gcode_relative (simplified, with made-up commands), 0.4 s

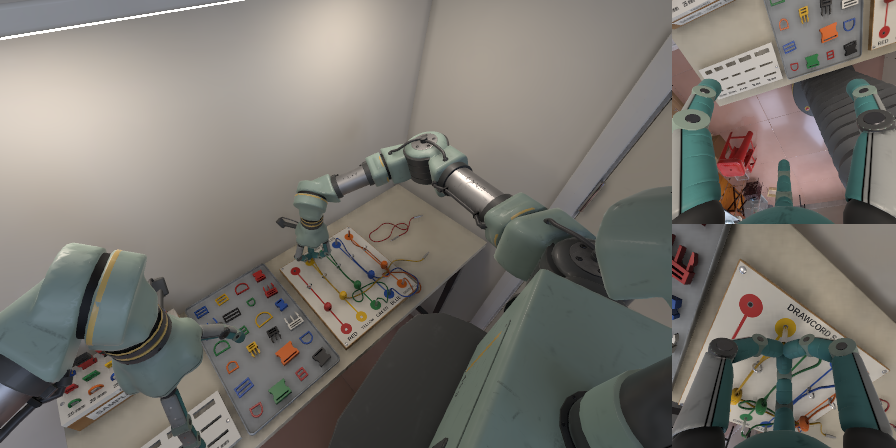R 561 -238 812, 6 3 -100, -13 -99 -3, 0, tips 0 -9 133, 7 4 132, -5 3 133. L 405 172 1070, 0 0 -100, 0 -100 0, 142, tips 0 82 147, 71 -41 147, -71 -41 147. Base. Camera 159 149 1537, 43 -54 -73, -78 -62 -1

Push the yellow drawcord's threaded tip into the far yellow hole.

T1 G91 G1 X-0.2 Y-0.4 Z-1.4
